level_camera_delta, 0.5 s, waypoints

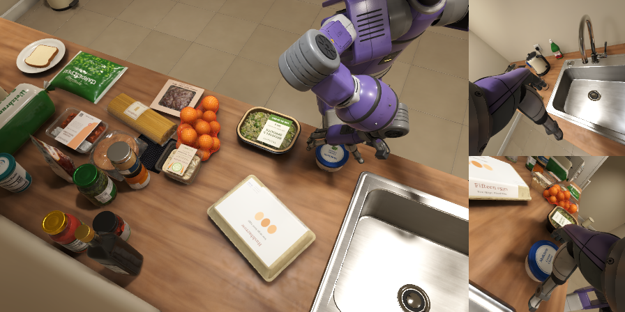R 229 870 507, 0 100 0, -93 0 37, 96, tips 15 -30 113, 21 121 115, 4 122 116, -13 122 112. L 558 555 348, 0 100 0, -31 0 95, 96, tips 15 12 123, 21 -106 124, 4 -106 125, -13 -107 122. Camera 918, -7 86 51, 100 8 0

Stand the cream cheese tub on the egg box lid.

R500510500501500500500t500506504i500495502m500497502r500499502
